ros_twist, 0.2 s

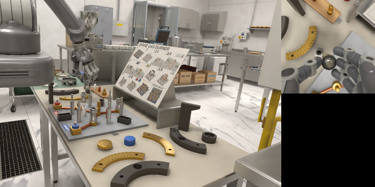R 396 416 142, 24 12 -96, 61 -79 5, 31, tips 0 -26 176, 30 19 177, 0 28 179, -30 19 177. Base. Camera 66 -740 405, 49 83 -27, 87 -49 8

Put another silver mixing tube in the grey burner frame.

twist: {linear: {x: -0.135, y: -0.188, z: 0.015}, angular: {x: 0.00, y: 0.00, z: 0.00}}
gripper: {position: 0.016}
thumb: {thumb_x: 0.000, thumb_y: 0.009, thumb_z: 0.000}
index: {index_x: 0.000, index_y: -0.006, index_z: 0.000}
middle: {middle_x: 0.000, middle_y: -0.006, middle_z: 0.000}
ring: {ring_x: 0.000, ring_y: -0.006, ring_z: 0.000}
cmd_vel: {linear: {x: 0.000, y: 0.000}, angular: {z: 0.00}}
